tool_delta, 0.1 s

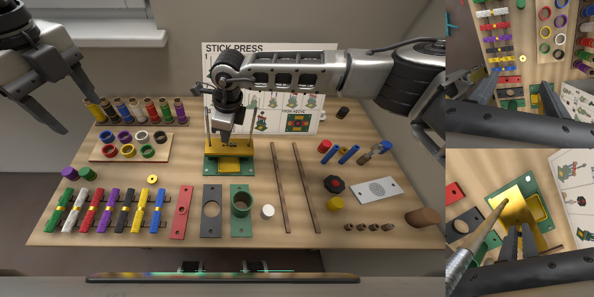R 9 412 331, -2 100 0, 27 0 96, 9. L -261 226 239, 0 100 0, 34 0 94, 69. Base. Head 0 55. Camera 536, 0 82 57, 100 0 0

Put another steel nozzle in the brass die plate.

R500500504500500500491 L500500500
